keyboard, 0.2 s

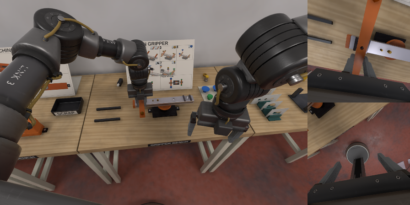R 170 401 216, 0 100 0, 98 0 -19, 110. L -62 572 482, 0 100 0, 99 0 11, 25. Base. Head 11 49. Camera 1547, 0 76 65, 100 0 0

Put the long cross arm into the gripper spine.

L> f5 x25
